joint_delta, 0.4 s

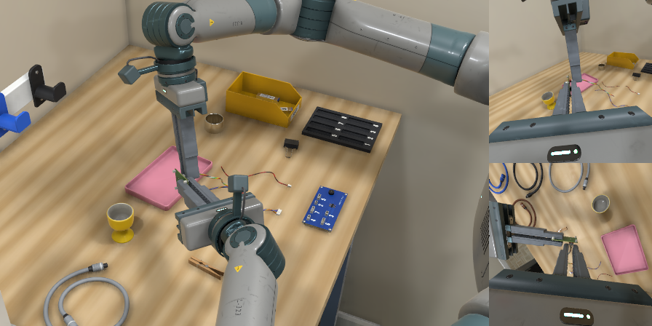R joints 92 19 -79 80 -74 96 23, 629 -15 155, -20 23 -95, 62 -73 -30, 11. L joints 77 49 -89 130 14 -35 -113, 620 25 152, 63 -72 -28, -76 -65 -2, 6. Torso joints 694. Camera 339 811 886, 17 -76 -63, -97 -26 4

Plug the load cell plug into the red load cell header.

R499494503490493494473489 L500497499506502508498494
